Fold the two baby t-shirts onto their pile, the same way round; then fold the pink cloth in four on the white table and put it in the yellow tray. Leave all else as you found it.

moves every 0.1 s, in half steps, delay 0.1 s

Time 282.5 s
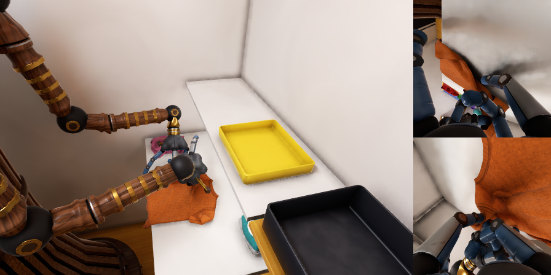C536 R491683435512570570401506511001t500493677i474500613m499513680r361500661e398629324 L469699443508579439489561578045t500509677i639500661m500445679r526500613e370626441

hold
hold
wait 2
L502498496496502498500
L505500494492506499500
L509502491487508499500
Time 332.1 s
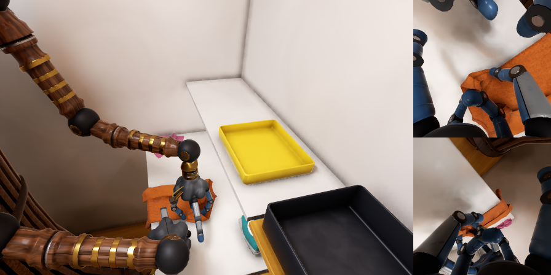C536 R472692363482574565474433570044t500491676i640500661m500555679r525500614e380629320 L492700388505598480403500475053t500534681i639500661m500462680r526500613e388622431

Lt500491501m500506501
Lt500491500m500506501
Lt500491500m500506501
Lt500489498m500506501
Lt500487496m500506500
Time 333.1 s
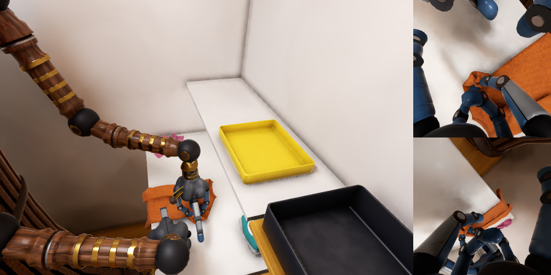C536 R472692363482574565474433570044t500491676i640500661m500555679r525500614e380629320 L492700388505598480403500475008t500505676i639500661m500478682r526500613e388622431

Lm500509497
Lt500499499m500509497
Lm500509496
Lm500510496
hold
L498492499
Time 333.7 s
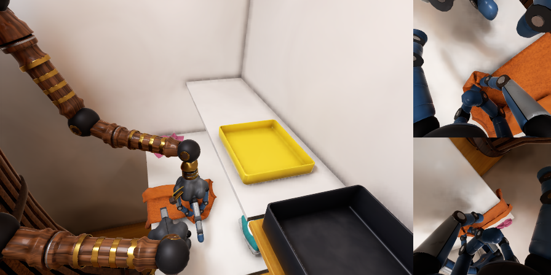C536 R472692363482574565474433570044t500491676i640500661m500555679r525500614e380629320 L492700388505598480403500475000t500506676i639500661m500486680r526500613e388622431

L500486500498498499500m500509495
L500480500496498498500
L501474503495500498500
L503468503490500493500
L505462504486500492500
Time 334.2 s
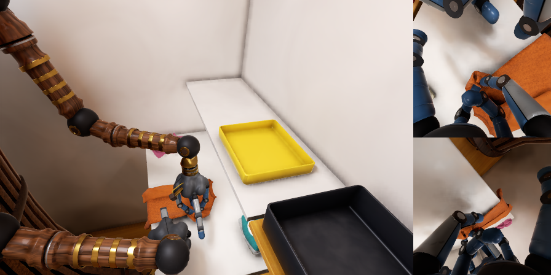C536 R472692363482574565474433570044t500491676i640500661m500555679r525500614e380629320 L493694388508597475404502474000t500506676i639500661m500486680r526500613e386622431

L506462507484498491500
L507464514481498489500
L505468522476496489500
L506470525476496489500
L506474527477494488500
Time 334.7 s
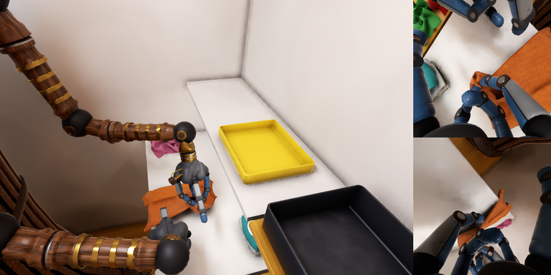C536 R472692363482574565474433570044t500491676i640500661m500555679r525500614e380629320 L495684392518589458405505470000t500506676i639500661m500486680r526500613e379625434

L504478526478494486500
L501484522480494486500
L501486518483496488500
L500490515486496492500
L501494512490498493500
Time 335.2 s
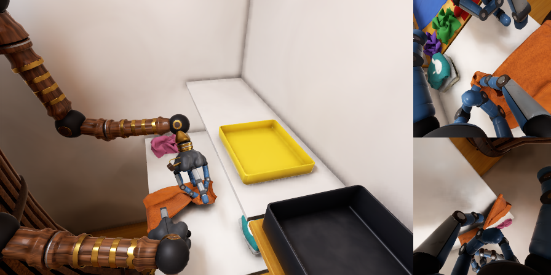C536 R472692363482574565474433570044t500491676i640500661m500555679r525500614e380629320 L497680397529579446407510465000t500506676i639500661m500486680r526500613e373626434

L499496506495498496500
hold
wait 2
L497500501
hold
R497500501
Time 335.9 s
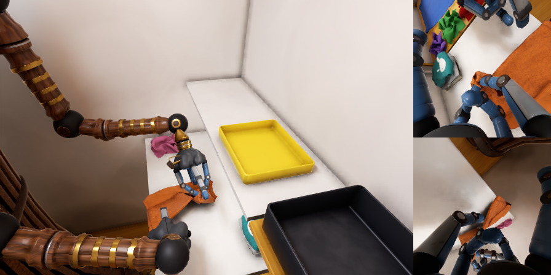C536 R472692363482574565474433570044t500491676i640500661m500555679r525500614e380629320 L497680398531577444408511464000t500506676i639500661m500486680r526500613e371627435

R498504504500498500500
R500506509499496502500
R502508514500496504500
R505512518500496504500
R504516521501494503500
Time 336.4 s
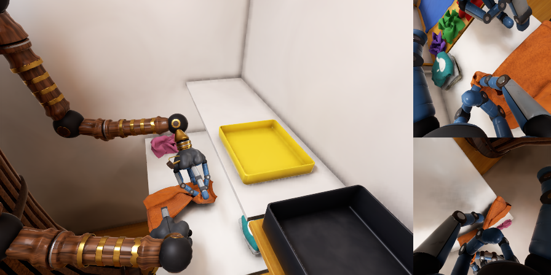C536 R472693365480574564474433569044t500491676i640500661m500555679r525500614e383629320 L497680398531577444408511464000t500506676i639500661m500486680r526500613e371627435

R502514525501492503500
R501512527501494503500
R498510530501494503500
R495506531503496503500
R491502529504496502500
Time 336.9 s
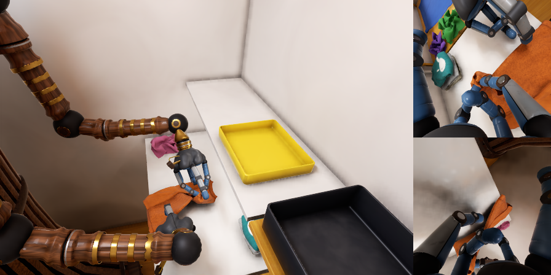C536 R473698371473572564472431567044t500491676i640500661m500555679r525500614e389629319 L497680398531577444408511464000t500506676i639500661m500486680r526500613e371627435

R489500530
R489498530502498501500
R491498531502498501500
R489498524504498502500
R484498515504498502500
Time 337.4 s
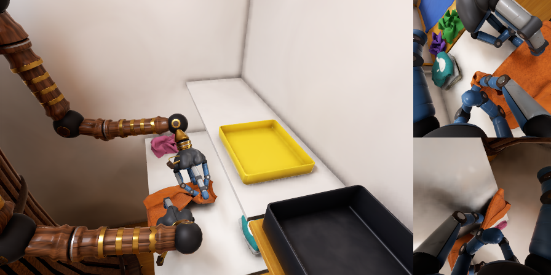C536 R470698381470570564471429564044t500491676i640500661m500555679r525500614e390629320 L497680398531577444408511464000t500506676i639500661m500486680r526500613e371627435

R478496505506500501500
R471496496
R470496489504502502500
R469494486504502502500
R472496485504502502500
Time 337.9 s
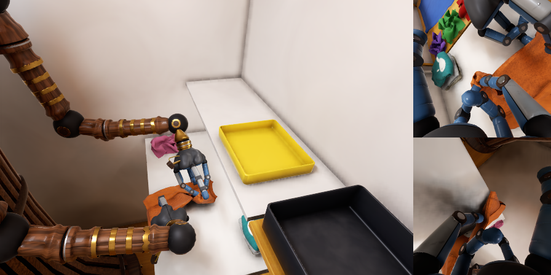C536 R464697380469567567472426561044t500491676i640500661m500555679r525500614e383629320 L497680398531577444408511464000t500506676i639500661m500486680r526500613e371627435

R472496485504504502500
R473496486504504502500
R478496486504502502500
R483498488502502501500e488498508
R488498492502502501500
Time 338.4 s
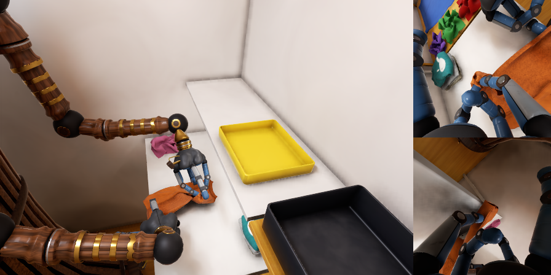C536 R458696376471565570475424560044t500491676i640500661m500555679r525500614e376628320 L497680398531577444408511464000t500506676i639500661m500486680r526500613e371627435

R491498496
hold
R496500498
hold
hold
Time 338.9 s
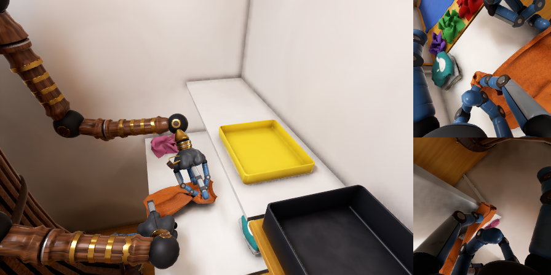C536 R456696375471564571476423559044t500491676i640500661m500555679r525500614e375628321 L497680398531577444408511464000t500506676i639500661m500486680r526500613e371627435

Rm500497500
Rm500493501
hold
Rm500493500
Rm500492500
hold
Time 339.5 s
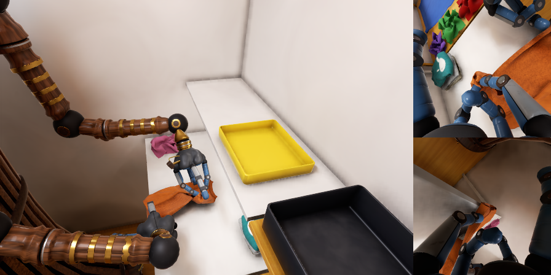C536 R456696375471564571476423559037t500491676i640500661m500547679r525500614e375628321 L497680398531577444408511464000t500506676i639500661m500486680r526500613e371627435

Rm500496500
hold
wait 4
Re505500489
hold
Re504502486
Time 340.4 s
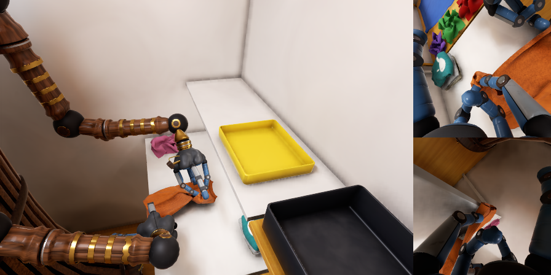C536 R456696375471564571476423559032t500491676i640500661m500542679r525500614e375628320 L497680398531577444408511464000t500506676i639500661m500486680r526500613e371627435

hold
R497498501496500498500
R497498501491502496500
R497498503486502492500
R495498502483502490500
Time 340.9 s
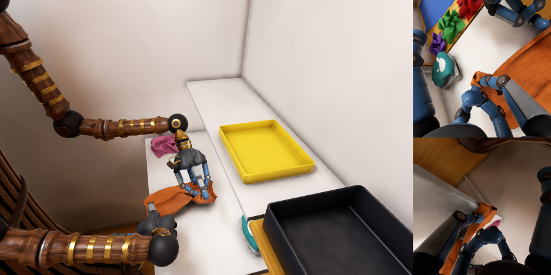C536 R456696375473568568475427563032t500491676i640500661m500542679r525500614e373628318 L497680398531577444408511464000t500506676i639500661m500486680r526500613e371627435

R493498501479502488500
R494498504475502487500
R494498504473502486500
R492500503473502488500
R494500504475502487500
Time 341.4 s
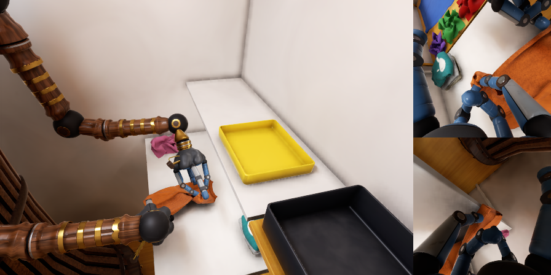C536 R455697375482584552468445578031t500491676i640500661m500542679r525500614e366627317 L497680398531577444408511464000t500506676i639500661m500486680r526500613e371627435

R494500504475502487500
R493502506473504488500
R493502506473504488500
R493502506475502487500
R493502506475502487500
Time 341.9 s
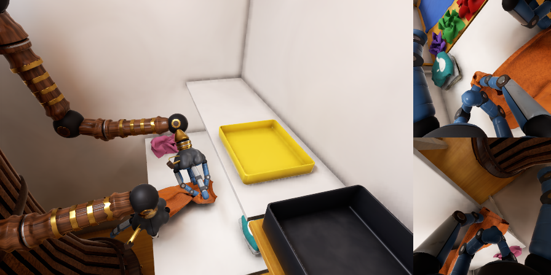C536 R455698376494595530465470589031t500491676i640500661m500542679r525500614e362626315 L497680398531577444408511464000t500506676i639500661m500486680r526500613e371627435

R492502503473504488500
R491502505474504490500
R493502506478502490500
R496502505482502492500
R497502503485502493500
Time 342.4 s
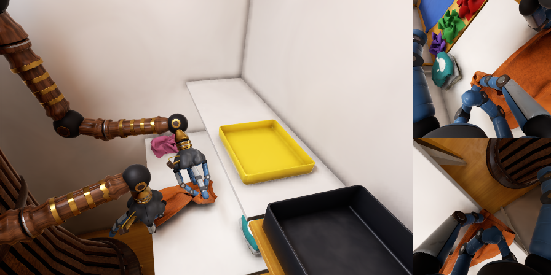C536 R454699376503599509466492594031t500491676i640500661m500542679r525500614e363626314 L497680398531577444408511464000t500506676i639500661m500486680r526500613e371627435

R497502503491502496500
L498498499
R498498499
hold
hold
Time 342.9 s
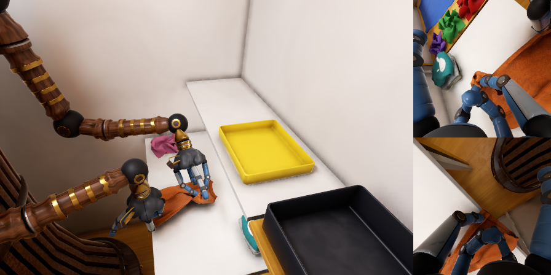C536 R453699376507600502467500594031t500491676i640500661m500542679r525500614e364626314 L497680398531577444408511464000t500506676i639500661m500486680r526500613e371627435

Rt500506498m500494501
hold
hold
Rt500501500m500494501
Rm500494500
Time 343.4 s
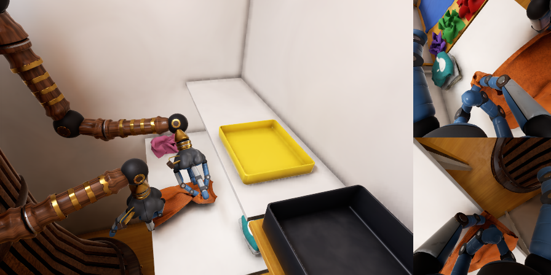C536 R453699376507600502467500594020t500497674i640500661m500537680r525500614e364626314 L497680398531577444408511464000t500506676i639500661m500486680r526500613e371627435

Rm500494501
Rm500494501
Rm500494501
Rm500494500
Rm500494500
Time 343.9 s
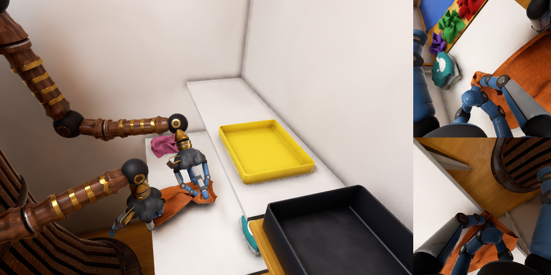C536 R453699376507600502467500594012t500497675i640500661m500528682r525500614e364626314 L497680398531577444408511464000t500506676i639500661m500486680r526500613e371627435

Rm500494500
Rm500493499
Rt500490503m500506500
Rm500506500
Rt500490502
